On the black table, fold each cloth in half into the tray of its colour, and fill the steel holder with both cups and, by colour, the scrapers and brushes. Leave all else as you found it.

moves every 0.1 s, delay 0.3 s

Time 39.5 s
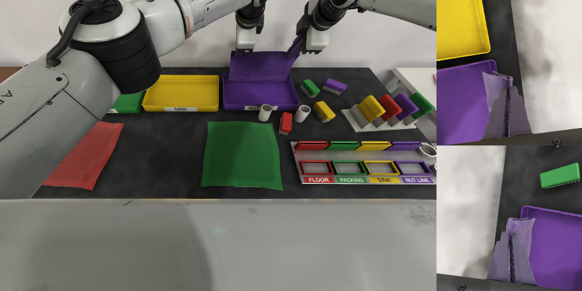C560 R566580393501582557499557418004e604523290 L518580394500582557501443582005e468527300 E500560

hold
hold
hold
hold
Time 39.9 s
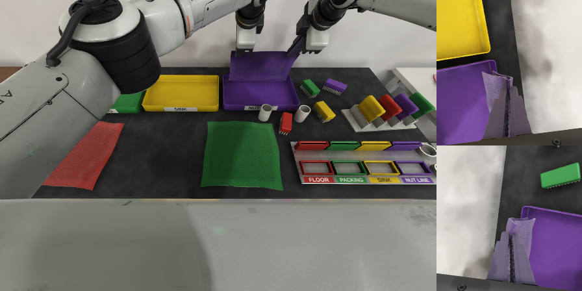C560 R566580393501582557499557418004e604523290 L518580394500582557501443582005e468527300 E500560

hold
hold
hold
hold
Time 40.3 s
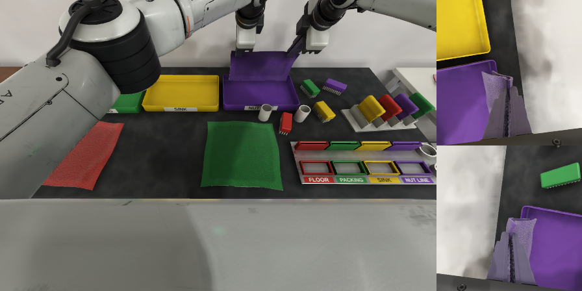C560 R566580393501582557499557418004e604523290 L518580394500582557501443582005e468527300 E500560

R501503501502500500500 L500502501502500500500
R501506502503500500500 L500506502503500500500
R500510503505500500500 L500510504505500500500
R500512504506500500500 L500512504506500500500e488503504
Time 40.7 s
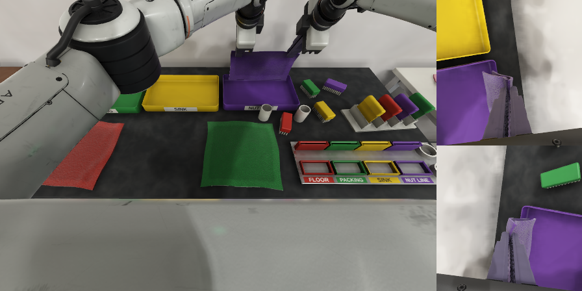C560 R566580394501582558499558418004e604523290 L518580394500582557501443582005e468527300 E500560

R500513502507500500500 L500513502507500500500
R501513499506499500500 L500513499506500500500
R501512494502500500500 L500513494502500500500
R501512490499500500500 L500512490499500500500
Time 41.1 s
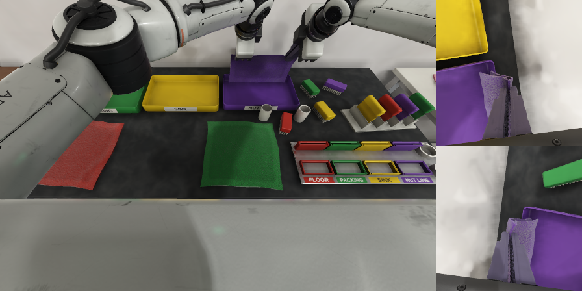C560 R566584395501577564499564423004e606526289 L519584395500577564501436577005e464529301 E500560

R500511487498500500500 L499511487497500500500
R500511486498500500500 L499511486497500500500
R500510486497500500500 L500510486497500500500
R500510486497500500500e504498496 L500511486
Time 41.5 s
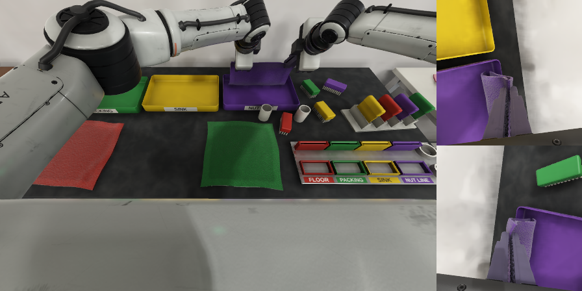C560 R566590392501576565499565424004e609529287 L519590392501576565501435576005e459531303 E500560

R500511486497500500500 L499511486498500500500
R500511486 L499511486497500500500e494499501
R500511486497500500500 L500511486497500500500
R500512486497500500500 L500511487497500501500
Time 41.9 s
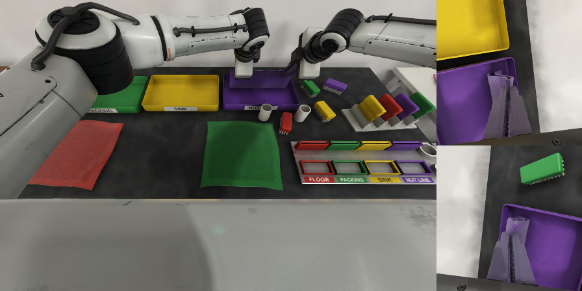C560 R566594386501578563499563422004e611529285 L519594386501578563501437578005e456531304 E500560

R500513487497500500500 L499513487497500501500
R500513488498500500500 L500513487497500500500
R500512488498500500500 L500513488497500500500
R500513487497500500500 L500512488497500500500
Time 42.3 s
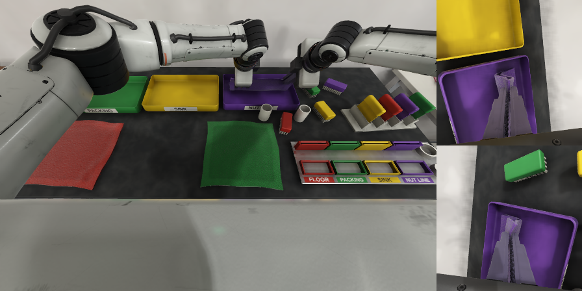C560 R566599379501580559499559420004e613530284 L518599380501581559501441581005e454532304 E500560

R500513487497500500500 L499513488497500500500
R500513488497500500500 L499513488497500500500
R500511489497500500500 L500511489
R501509491 L500509491498500500500
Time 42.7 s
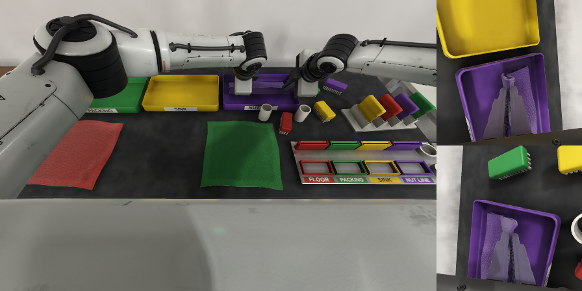C560 R566605374501582557499557418004e615531282 L519605375501583556501444583005e452534304 E500560

R500507493498500500500 L500507493
R500505496 L500505495
R500502498 L499502498499500501500
hold
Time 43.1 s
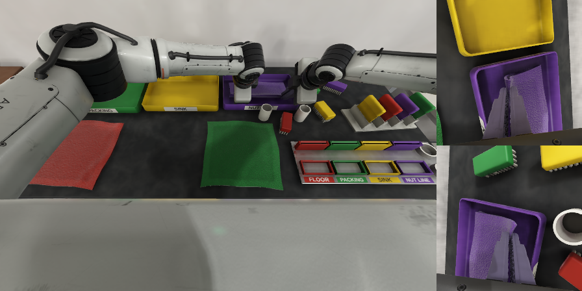C560 R566609370500584554499554416004e616533281 L518609370501584554501446584005e451536304 E500560

L500500500
hold
R500500500500500500518 L500500500500500500517
hold
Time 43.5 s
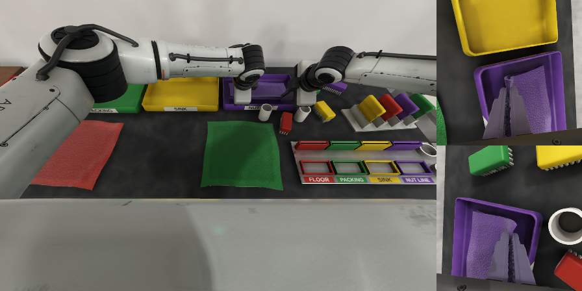C560 R566610369500585553499553415004e616533281 L518610370500585553501447585005e451536304 E500560

hold
hold
hold
hold
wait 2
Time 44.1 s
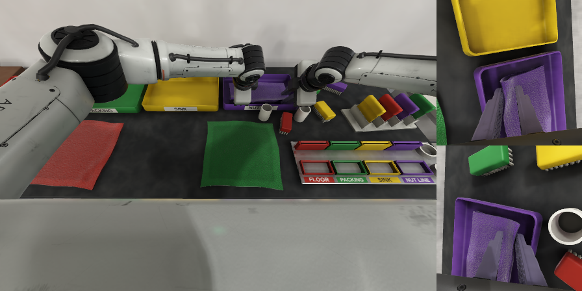C560 R566610369500585553499553415022e616533281 L518610370500585553501447585022e451536304 E500560

R500498499 L501498498
R500495497 L500495497
R500492495 L500492495
R500490494 L500490494
R500487492 L500487492
R500484490e503497495 L499483490e494486501
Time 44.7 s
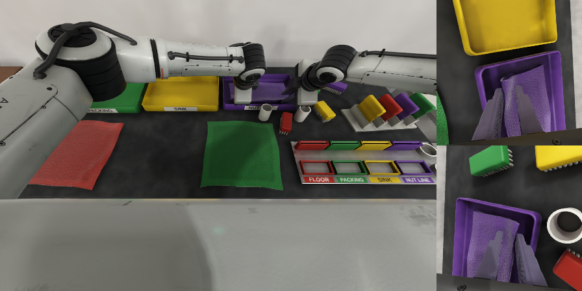C560 R566609368500585553499553415022e617533280 L518609369500585553501447585022e450536304 E500560

R498480488e504489494 L498481487
R498478485499500500500e505487493 L497479486
R496476483496500500500 L496476483496500500500
R493476480493500500500 L494474480493500500500
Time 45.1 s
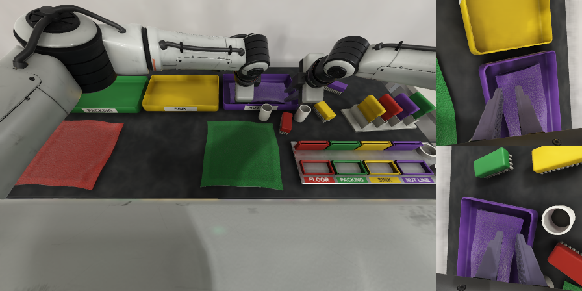C560 R566602364500585553499553415022e619531278 L518602365501585553501447585022e448531305 E500560

R490475479491500500500 L491475479491500500500
R489475478490500500500 L489476478490500500500
R488480475489501500500 L488480475490500500500
R486486472489501500500 L487486472489500501500
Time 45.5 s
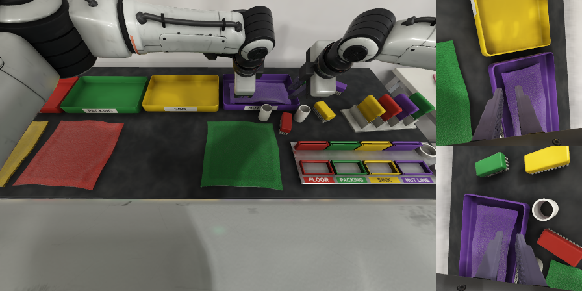C560 R563592356500588548499548412022e620526275 L516592357501588548501452588022e444525305 E500560

R485492469489501500500 L485493471488500501500
R484497467488501501500e493491505 L484498469488501501500e484496499
R484501466488501501500 L484501467488501501500
R484502467488501500500 L484501468488501501500
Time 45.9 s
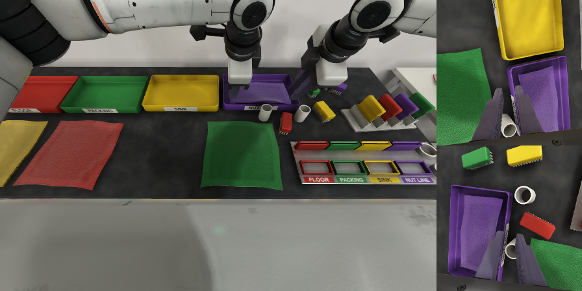C560 R558584344501594533498533406022e618521277 L510584345501594533502467594022e438520304 E500560

R485502469489501500500 L486502471489500500500
R487501473490500500500 L487502474490500500500
R489501476491500500500 L489501477491501501500
R490501479493501501500 L491500480493501501500
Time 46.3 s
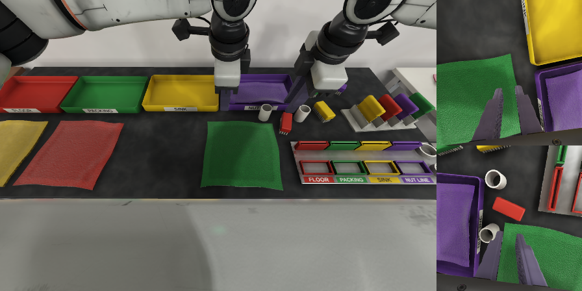C560 R550584328501599515496515401022e615518280 L503584330501599515503485599022e429521304 E500560

R493500483494501501500 L493501484494500500500
R494500487495500500500 L494501487495500500500
R495500491496500500500e497496502 L495501490496501500500
R497501493 L497500494
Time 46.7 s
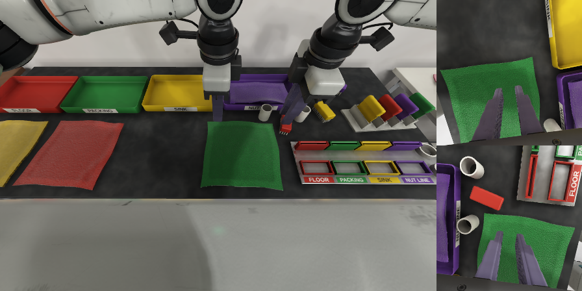C560 R546585320500600505496505400022e613518282 L499584322500600505504495600022e426522303 E500560

R499500497 L499500497499500501500
hold
hold
hold
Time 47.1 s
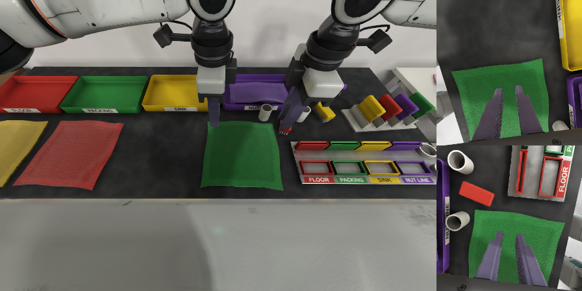C560 R545585316500600500496500400022e612517282 L497585318500600501505499600022e423523303 E500560

R499505498500500500528 L499505498500500499529
R498512496 L499512496
R498521494 L498520494e496507500
R498526492 L497526492e496509500
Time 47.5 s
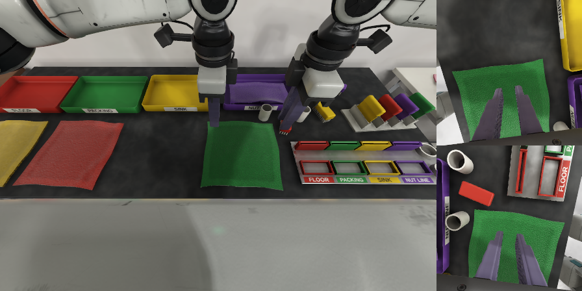C560 R545585316500600501496501400022e612517282 L497585318500600500505500600022e424523303 E500560

R497529491 L497529490
R497529490 L497529491
R498527492 L497527493
R498524494 L498525494
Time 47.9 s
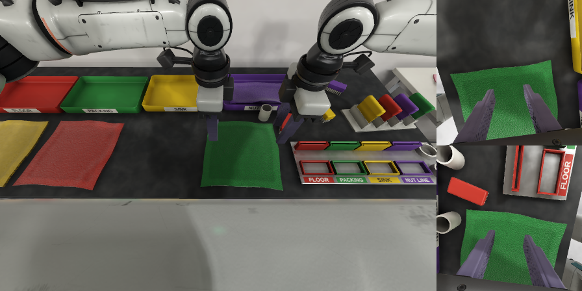C560 R544594313500600500496500400050e612520283 L496595315500600500505500600051e422526303 E500560

R499522496 L499522496
R499520498 L499520498
R500518499 L500517499
R500515500e498503502 L500515500
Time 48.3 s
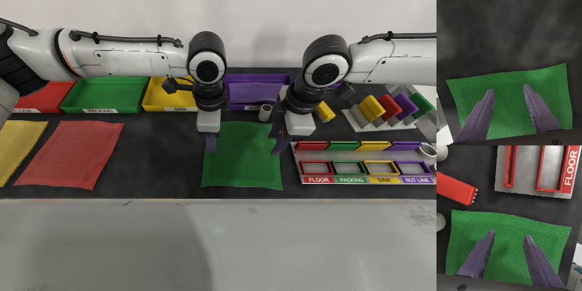C560 R543606310500600500495500400050e612526284 L495606312500600500505500600051e420533303 E500560

R500513500 L500513500
R500510501 L500510500
R500507500 L500507500
R500504500 L500504500
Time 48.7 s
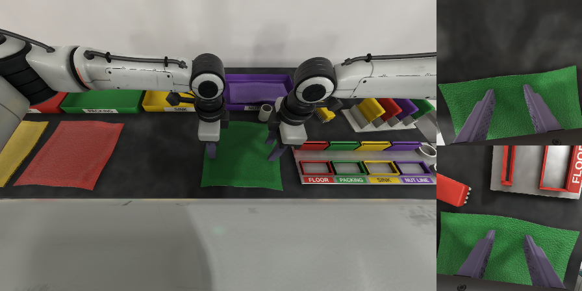C560 R542614309500600500496500400050e612529285 L495614311500600500505500600051e420537303 E500560

L500502500
R500502500 L500501501500499500497
L500501501500499501490
L500501500500500500497
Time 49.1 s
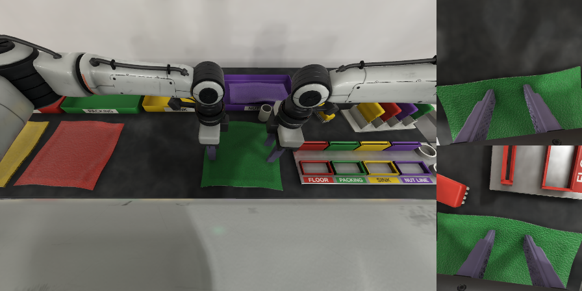C560 R542616310500600501495501400050e611531285 L495617312500600500505500600051e421539303 E500560

L500501500500500500506
hold
hold
hold
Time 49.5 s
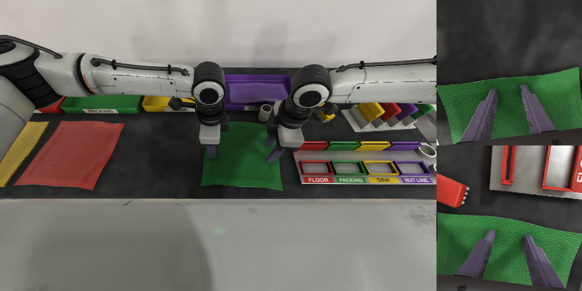C560 R542616310500600501495501400050e611531285 L495617312500600500504500600041e421539303 E500560

R500502500499500500490 L500501500500500500490
R500502500499500500490 L500501500500500500490
R500502500500500500490 L500501500499500500490
hold
R500502500500500500490
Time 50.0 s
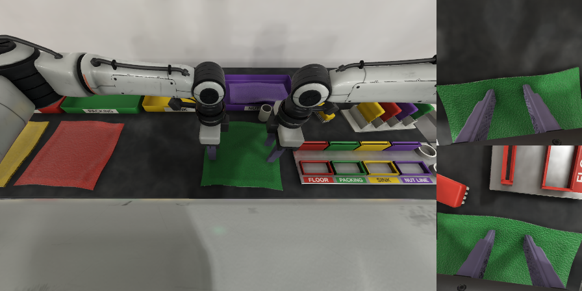C560 R542616310500600500495500400050e611531285 L495617312500600501504499600049e421539303 E500560

R500502500500500500490 L500501500500500500490
R500502500499500500490 L500501500500500500490
L500501500500500500490
R500502499500500500490
R500502499500499500490
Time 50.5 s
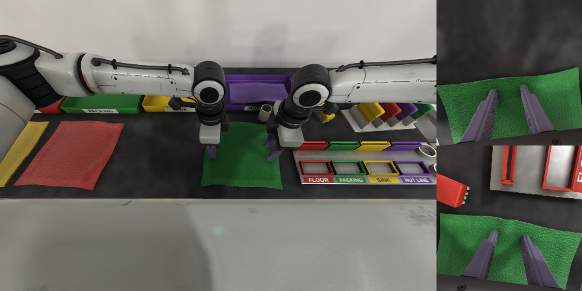C560 R542616310500600501495501400041e611531285 L495617312500600500504500600040e421539303 E500560

R500502499500499500490 L500501500500500500490
R500502499499500500490 L500501500500500500490
R500502499499500500493 L500501500500500500490
R500502499500500500493
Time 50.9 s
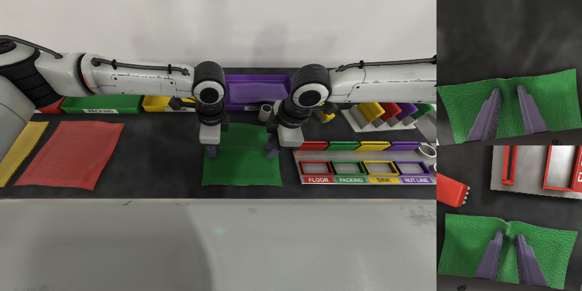C560 R542616310500600501496501400023e611531286 L495617312500600500504500600030e421539303 E500560

L500501500500500500490
L500501500500500500490
L500501500500500500490
hold
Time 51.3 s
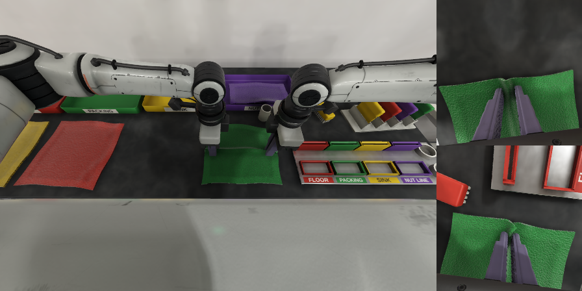C560 R542616310500600501496501400007e611531286 L495617311500600500504500600021e421539303 E500560

hold
L499501501500500500494
L499501501500500500494
hold
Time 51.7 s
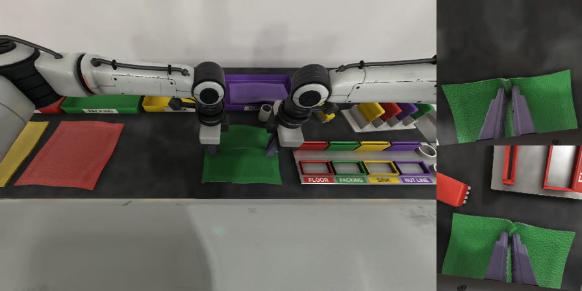C560 R542616310500600501496501400007e611531285 L495617311500600500504500600011e421539303 E500560

hold
hold
L500501500500500500490
hold
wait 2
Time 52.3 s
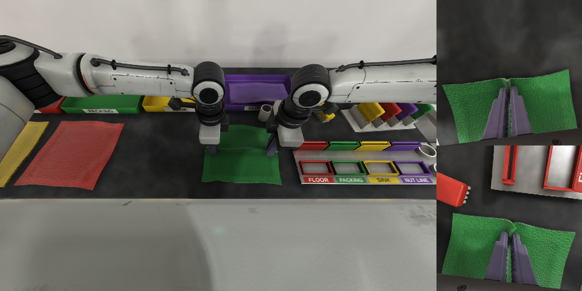C560 R542616310500600501496501400007e611531285 L495617312500600500504500600006e421539303 E500560

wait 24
R501499499 L499497500
R501494498 L499493500
R500488499 L500488501
R500483500 L500482500
R500477500 L500477500e501484501
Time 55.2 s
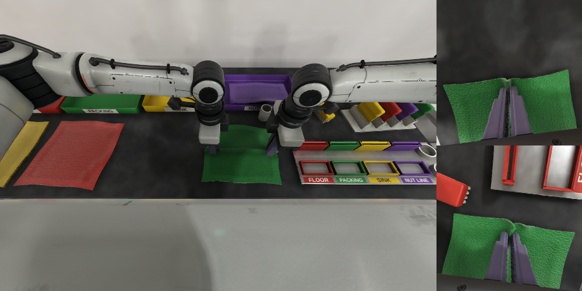C560 R542616310500600501496501400007e611530285 L495616311500600500504500600005e421539303 E500560

R500472500 L500473500
R501469500 L500469500
R500468500e500483497 L500467500
R500467500 L500467500
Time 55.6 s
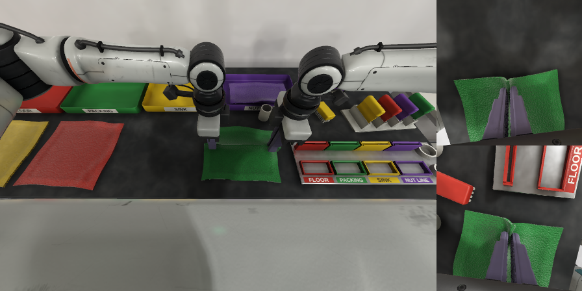C560 R542607309500600501496501400006e612527284 L495607312500600501504499600005e420534303 E500560

R500467500 L500467500
R500467500 L500467500
R500468500 L500468499
R500469500 L500469500
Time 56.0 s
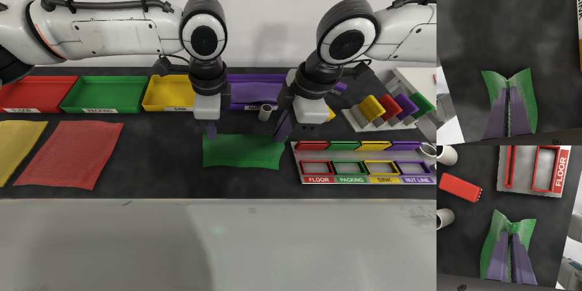C560 R542592309500600501496501400006e613520283 L495592312501600500504500600005e420527303 E500560

R500471500 L500472500e503484498
R500476500499500500500 L500476500e504485498
R500481500 L500480500e502488498
R500486500 L500486500
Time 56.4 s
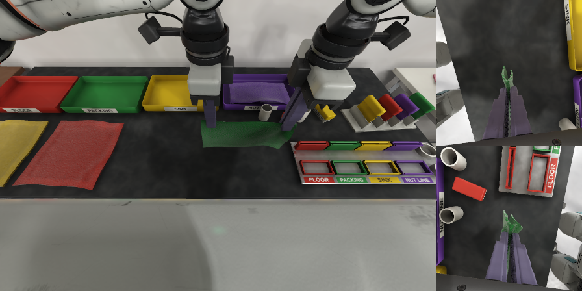C560 R542578309500600501496501400006e613515281 L495578312501600500504500600005e420520302 E500560

R500490501 L500491500
L499496500
hold
hold
